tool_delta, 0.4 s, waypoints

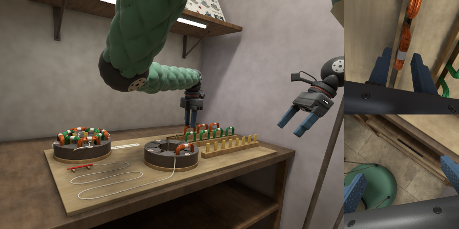R 368 121 637, -54 84 5, 10 0 99, 110. L 93 192 967, 0 100 0, 59 0 -81, 30. Base. Camera 1115, 1 15 99, 100 -6 0

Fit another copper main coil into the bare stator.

R500500500 L499500507500501500500 B500500500
